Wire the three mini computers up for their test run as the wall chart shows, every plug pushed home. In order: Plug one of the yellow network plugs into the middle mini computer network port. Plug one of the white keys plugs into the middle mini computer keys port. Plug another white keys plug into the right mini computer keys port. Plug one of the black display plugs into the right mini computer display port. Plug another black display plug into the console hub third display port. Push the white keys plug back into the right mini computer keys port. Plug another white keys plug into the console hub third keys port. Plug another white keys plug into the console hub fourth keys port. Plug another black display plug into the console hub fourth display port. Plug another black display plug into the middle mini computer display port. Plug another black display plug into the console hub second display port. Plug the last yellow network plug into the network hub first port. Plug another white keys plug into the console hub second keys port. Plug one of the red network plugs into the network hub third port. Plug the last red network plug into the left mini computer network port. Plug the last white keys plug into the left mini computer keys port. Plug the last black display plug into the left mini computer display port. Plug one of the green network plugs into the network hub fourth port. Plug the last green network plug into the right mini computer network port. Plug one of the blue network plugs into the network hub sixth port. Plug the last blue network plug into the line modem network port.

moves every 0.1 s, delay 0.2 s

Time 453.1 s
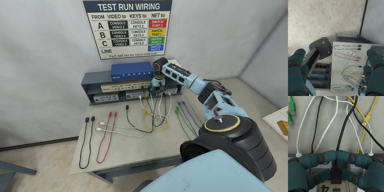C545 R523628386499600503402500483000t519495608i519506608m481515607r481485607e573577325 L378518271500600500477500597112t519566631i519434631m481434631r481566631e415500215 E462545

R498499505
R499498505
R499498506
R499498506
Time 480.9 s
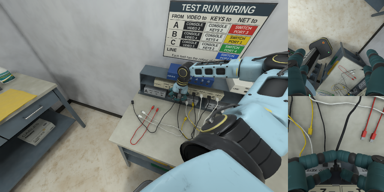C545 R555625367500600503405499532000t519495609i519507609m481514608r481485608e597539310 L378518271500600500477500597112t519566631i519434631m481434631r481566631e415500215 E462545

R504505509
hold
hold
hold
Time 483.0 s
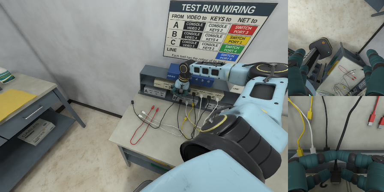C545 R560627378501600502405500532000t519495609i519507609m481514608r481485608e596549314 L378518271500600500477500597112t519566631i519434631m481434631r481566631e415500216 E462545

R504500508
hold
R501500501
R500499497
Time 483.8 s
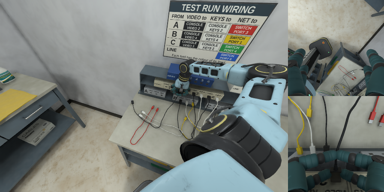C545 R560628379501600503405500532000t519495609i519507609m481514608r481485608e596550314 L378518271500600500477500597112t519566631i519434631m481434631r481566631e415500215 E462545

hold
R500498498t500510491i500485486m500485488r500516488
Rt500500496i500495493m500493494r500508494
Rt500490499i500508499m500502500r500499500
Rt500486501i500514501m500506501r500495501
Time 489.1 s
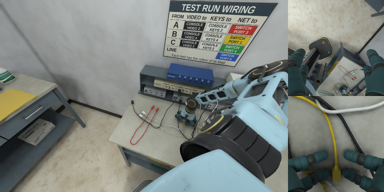C545 R571663347498600497419500559022t519481609i519519609m481519609r481480609e598546311 L378518271500600500477500597112t519566631i519434631m481434631r481566631e415500216 E462545

R500502499t500505500i500495500m500496501r500504501
Rt500505500i500495500m500496501r500504501
Rt500505500i500495500m500496501r500504501
Rt500505500i500495500m500502501r500498501
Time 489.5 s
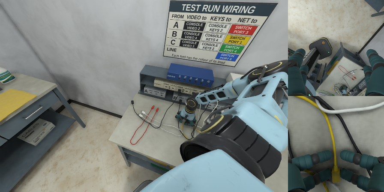C545 R571663347498600497419500559009t519488609i519513609m481514608r481485608e598547311 L378518271500600500477500597112t519566631i519434631m481434631r481566631e415500216 E462545

Rt500505500i500495500
Rt500505500i500495500
Rt500505500i500495500
Rt500501500i500499500m500501501r500499501
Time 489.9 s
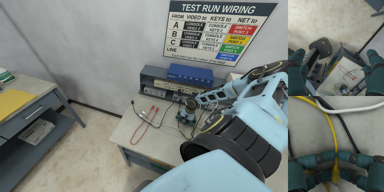C545 R571663347498600497419500559000t519493609i519508609m481514608r481486608e598547311 L378518271500600500477500597112t519566631i519434631m481434631r481566631e415500216 E462545

Rt500505495i500492494m500493496r500507496
Rt500509491i500485487m500486490r500514490
Rt500512489i500481483m500482486r500518486
Ri500483484
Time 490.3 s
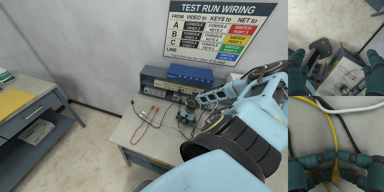C545 R571663347498600497419500559000t519494609i519508609m481513607r481487607e598547311 L378518271500600500477500597112t519566631i519434631m481434631r481566631e415500216 E462545

Rm500485488r500516488
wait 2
R494498497
R489495496
R483487496
R480478496
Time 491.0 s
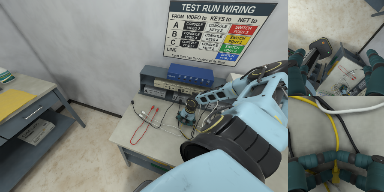C545 R570664346498600497419500559000t519495608i519506608m481511607r481488607e598547311 L378518271500600500477500597112t519566631i519434631m481434631r481566631e415500215 E462545

R483466498
R488455500
R493445501
R495437503500499500500
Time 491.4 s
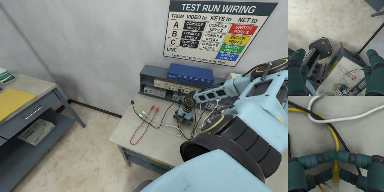C545 R564657345498600497419500559000t519495608i519506608m481511607r481488607e598543310 L378518271500600500477500597112t519566631i519434631m481434631r481566631e415500215 E462545

R494434505500497500500
R492434509500494500500
R487437516501490499500
R482441524502487499500
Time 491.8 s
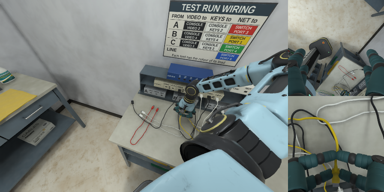C545 R562637347498600498419500558000t519495608i519506608m481511607r481488607e598530304 L378518271500600500477500597112t519566631i519434631m481434631r481566631e415500215 E462545

R478445529503485498500
R476448533503485499500
R480457536503486499500
R486467539502489499500
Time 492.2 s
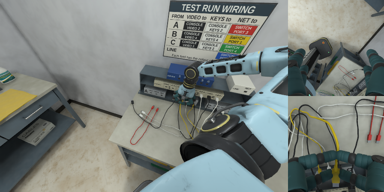C545 R556617354500600500412500547000t519495608i519506608m481511607r481488607e599526301 L378518271500600500477500597112t519566631i519434631m481434631r481566631e415500216 E462545

R495484538
R501497535501497500500
R505505528
R506507519
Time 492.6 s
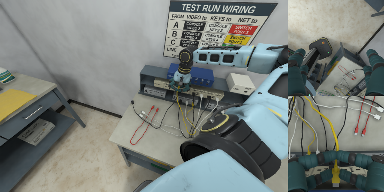C545 R551605367501600503406500534000t519495608i519506608m481511607r481488607e598533307 L378518271500600500477500597112t519566631i519434631m481434631r481566631e415500215 E462545

R504505510
hold
hold
hold
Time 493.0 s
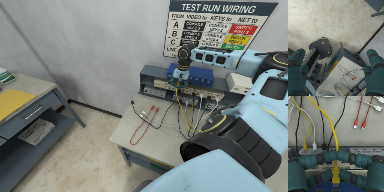C545 R552607375501600503406500533000t519495608i519506608m481511607r481488607e596541311 L378518271500600500477500597112t519566631i519434631m481434631r481566631e415500215 E462545

hold
hold
R501497501498500501500
R502495502496500501500
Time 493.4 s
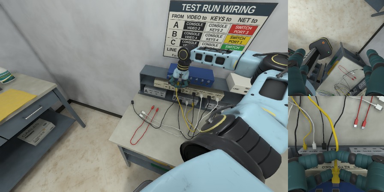C545 R553607375501600503406500533000t519495608i519506608m481511607r481488607e596541312 L378518271500600500477500597112t519566631i519434631m481434631r481566631e415500215 E462545

R503496503
R503498503
R502499503
R502499504
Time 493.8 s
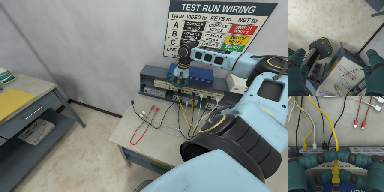C545 R553606377500600499406500533000t519495608i519506608m481511607r481488607e595545313 L378518271500600500477500597112t519566631i519434631m481434631r481566631e415500215 E462545

R502499504
R502499505
R502498505
R503498506
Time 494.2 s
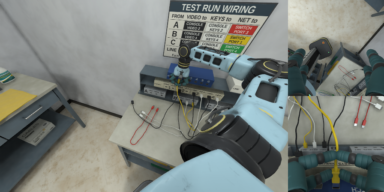C545 R554606379500600500406500533000t519495608i519506608m481511607r481488607e595547314 L378518271500600500477500597112t519566631i519434631m481434631r481566631e415500215 E462545

R504498509
R506498513e490535509
R505499512500500500500e489532509
R505500511e491525506
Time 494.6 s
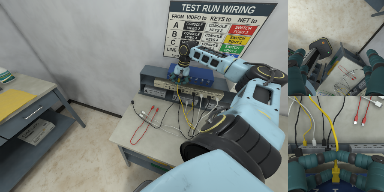C545 R555605382500600499406500533000t519495608i519506608m481511607r481488607e594553316 L378518271500600500477500597112t519566631i519434631m481434631r481566631e415500216 E462545

Rm500485487r500516487e494513504
hold
R504501505i500483485
R503501500
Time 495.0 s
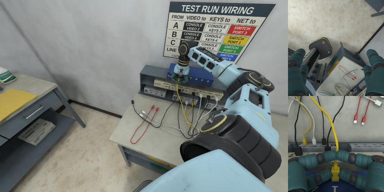C545 R555605384500600500406500533000t519495608i519506608m481511607r481487608e592560320 L378518271501600500477500597112t519566631i519434631m481434631r481566631e416501218 E462545

R502501499
hold
hold
hold
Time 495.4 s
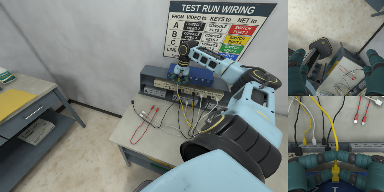C545 R555605382500600500406500533000t519495608i519506608m481511607r481487608e593557317 L378518271501600500477500597112t519566631i519434631m481434631r481566631e415500217 E462545

hold
R504500504
R504500507499500501500
R505500509
R506501511
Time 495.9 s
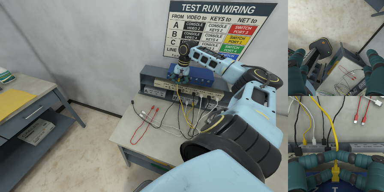C545 R555605382500600500406500533000t519495608i519506608m481511607r481487608e593556317 L378518271501600500477500597112t519566631i519434631m481434631r481566631e415500217 E462545

R506501511
Rm500485487
hold
hold
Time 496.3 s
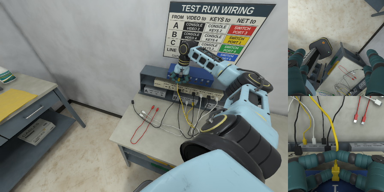C545 R555605385499600499406500533000t519495608i519506608m481511607r481487608e592561320 L378518271501600500477500597112t519566631i519434631m481434631r481566631e416500218 E462545

R504500503
R502500499
R501500498
hold
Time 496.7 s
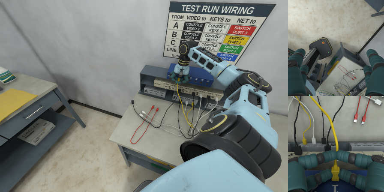C545 R555605385500600499406500533000t519495608i519506608m481511607r481487608e592561319 L378518271501600500477500597112t519566631i519434631m481434631r481566631e416500218 E462545

hold
hold
hold
hold
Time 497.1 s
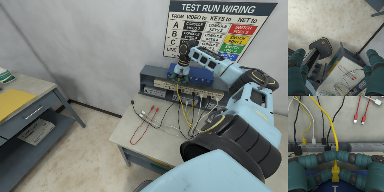C545 R555605383499600499406500533000t519495608i519506608m481511607r481487608e593558317 L378518271500600500477500597112t519566631i519434631m481434631r481566631e415500216 E462545

R501500499
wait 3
Rt500510491i500485486m500486488
Rt500503495i500492492m500492494r500510493
Rt500493500i500505499m500501500r500500499
Rt500489501i500511501m500506502r500496501
Rt500488502i500512502m500506502r500495502
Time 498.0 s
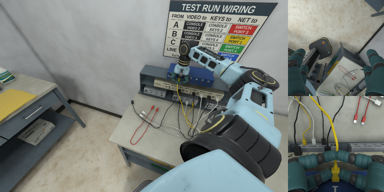C545 R555605383499600499406500533000t519494608i519506608m481511607r481487608e593558317 L378518271500600500477500597112t519566631i519434631m481434631r481566631e415500216 E462545

Rt500493501m500506502r500496501
Rt500498500i500503501m500503501
Rm500501500r500499500
R500496496r500501500
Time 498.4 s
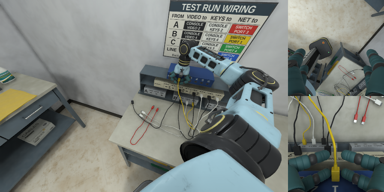C545 R555605383499600499406500533018t519482609i519517609m481517609r481483609e593558316 L378518271500600500477500597112t519566631i519434631m481434631r481566631e415500215 E462545

R500491496r500501500
R499485492t500497500i500504500m500503500r500497500
R495482484500499500500e507465493
R488483474500498500500t500497500e509451487
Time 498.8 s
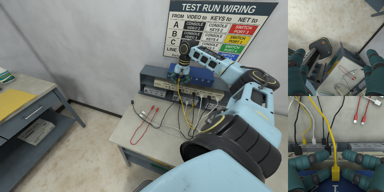C545 R555604382499600499406500533019t519482609i519517609m481518609r481482609e593556316 L378518271500600500477500597112t519566631i519434631m481434631r481566631e415500215 E462545

R479487465500496500500
R467494461499491501500
R455503464498482501500
R448514469498473501500e491557516
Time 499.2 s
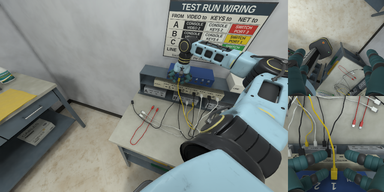C545 R551599376500600499405500531026t519479609i519521609m481521609r481479609e595544313 L378518271500600500477500597112t519566631i519434631m481434631r481566631e415500215 E462545

R447527474498467501500e482576519
R449536477499462501500
R451543479499459501500
R453547479500458501500
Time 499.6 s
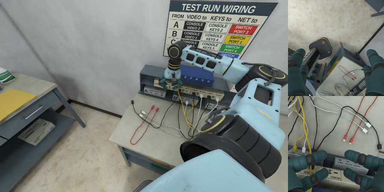C545 R536603365500600497400500504026t519479609i519521609m481521609r481479609e593556316 L378518271500600500477500597112t519566631i519434631m481434631r481566631e415500216 E462545

R455550481500459500500
R457551482500462500500
R458553484500466500500
R461553485500472501500
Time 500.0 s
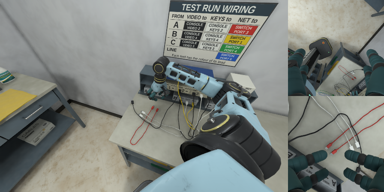C545 R520619358501600497410500457026t519479609i519521609m481521609r481479609e584575320 L378518271500600500477500597112t519566631i519434631m481434631r481566631e415500215 E462545

R468553487500482501500
R475550489501490501500
R483544492
R488537494
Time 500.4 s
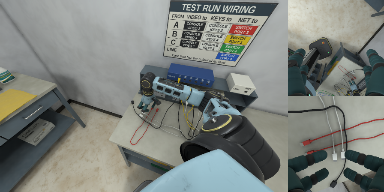C545 R506638353503600496430499428026t519479609i519521609m481521609r481479609e573586321 L378518271500600500477500597112t519566631i519434631m481434631r481566631e415500215 E462545

R493529496
R496521497
hold
hold
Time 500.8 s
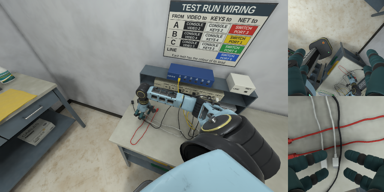C545 R501651351502600497433499426026t519479609i519521609m481521609r481479609e568592319 L378518271500600500477500597112t519566631i519434631m481434631r481566631e415500215 E462545

hold
hold
hold
hold
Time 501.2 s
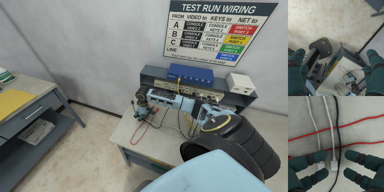C545 R501654351502600497433499426026t519479609i519521609m481521609r481479609e568593319 L378518271500600500477500597112t519566631i519434631m481434631r481566631e415500215 E462545

R501500499
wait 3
R506503500498499497500t500505500i500495500m500495500r500505500
R511507500496499494500
R514511498t500505500i500495500m500495500r500505500
R513514496498499497500t500502499i500497498m500497498r500503498
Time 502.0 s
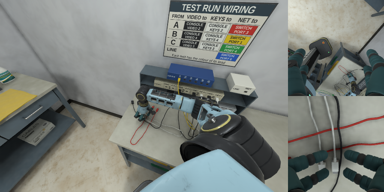C545 R502655351504600496433500426021t519481609i519519609m481519609r481481609e568593319 L378518271500600500477500597112t519566631i519434631m481434631r481566631e415500215 E462545

R510515495t500504497i500493496m500493496r500507496
R507515496t500501499i500498499m500498499r500502499
R503512497t500503499i500496498m500496498r500504498
R501509498t500493502i500508502m500508502r500492502
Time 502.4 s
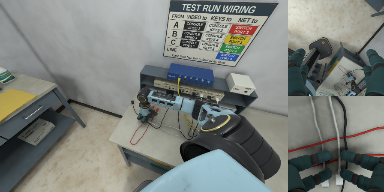C545 R506660350508599493434500425011t519486607i519513607m481513607r481487607e568593318 L378518271500600500477500597112t519566631i519434631m481434631r481566631e415500215 E462545

R499504497
R497502495m500509502
R495501494m500506502r500494502
R495501493r500495502
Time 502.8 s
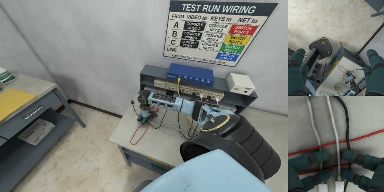C545 R506663350508600493434500425021t519481609i519518608m481518608r481483607e568594318 L378518271500600500477500597112t519566631i519434631m481434631r481566631e415500215 E462545

R495501495r500496502
R496501498r500499502
R497501502t500502499i500497499m500497499r500503500
R497500505t500505497i500493496m500493496r500507497
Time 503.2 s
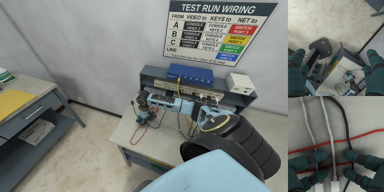C545 R504663348507600494434500425025t519479609i519520609m481521609r481478608e567595317 L378518271500600500477500597112t519566631i519434631m481434631r481566631e415500215 E462545

R496500507t500507496i500490494m500489494r500510495
R494500507r500509496
R494499506t500497502i500504503m500504503r500498503
R494499505t500496503i500507505
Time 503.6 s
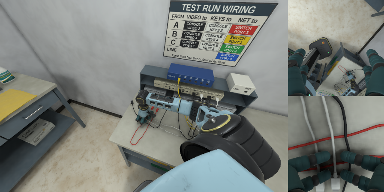C545 R503663350508599493434500425012t519485607i519513605m481513605r481485605e566595318 L378518271500600500477500597112t519566631i519434631m481434631r481566631e415500215 E462545

R496500503
Rr500496502
Rm500502502r500497502
Ri500502502
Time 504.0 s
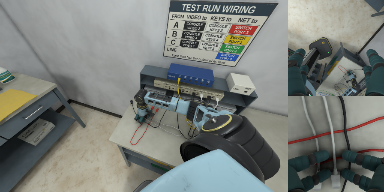C545 R501663352508599493434500425020t519482609i519518608m481518608r481483608e563596319 L378518271500600500477500597112t519566631i519434631m481434631r481566631e415500215 E462545

Rt500505500i500496501m500496501r500503501
Rr500504501
Rt500505500i500495500m500496501r500505501
Rt500505500i500495500m500495501r500505501
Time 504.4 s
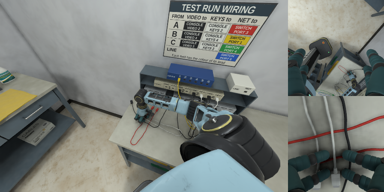C545 R501663352507600494434500425017t519484609i519517609m481517609r481483609e563596319 L378518271500600500477500597112t519566631i519434631m481434631r481566631e415500215 E462545

Rt500505500i500495500m500501500r500499500
R501502499t500505500i500495500m500501500
Rt500505500i500495500
Rt500505500i500495500
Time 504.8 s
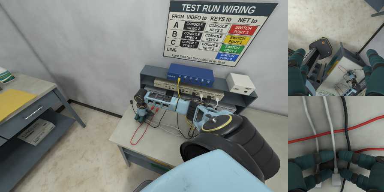C545 R501663352507600494434500425004t519490609i519511609m481514609r481485609e563596319 L378518271500600500477500597112t519566631i519434631m481434631r481566631e415500215 E462545

Rt500505500i500495500
Rt500506500i500495500
Rt500506499i500494499
Rt500504496i500495496m500497499r500503499
Rt500509491i500487489m500489494r500511494
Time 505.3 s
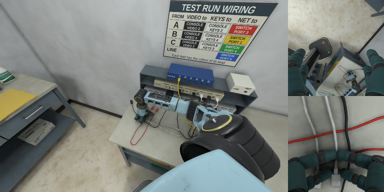C545 R501663352507600494434500425000t519495611i519508611m481515608r481484608e563596319 L378518271500600500477500597112t519566631i519434631m481434631r481566631e415500215 E462545

Rt500513487i500481482m500483488r500517488
Rt500514486i500480480m500482486r500518486
Rt500514487i500480481
hold
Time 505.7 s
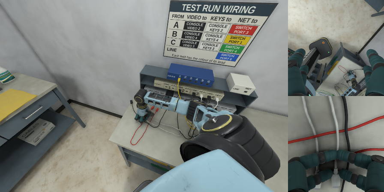C545 R501663352507600494434500425000t519495610i519507610m481513608r481486608e563596319 L378518271500600500477500597112t519566631i519434631m481434631r481566631e415500215 E462545

hold
hold
R501494499
R502486498
R502476497500501500500
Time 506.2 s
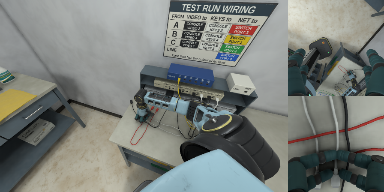C545 R501663352507600494434500425000t519496610i519507610m481512608r481487608e563596318 L378518271500600500477500597112t519566631i519434631m481434631r481566631e415500215 E462545

R503467495500503500500
R506458492501507500500
R511450489501511501500
R521446486501516501500
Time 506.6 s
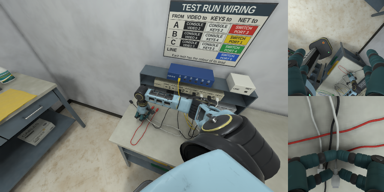C545 R502655351507600494432500427000t519496610i519507610m481512608r481487608e565594319 L378518271500600500477500597112t519566631i519434631m481434631r481566631e415500215 E462545

R531446483501520501500
R542451481501524501500
R548456481501526501500
R548463483501525501500
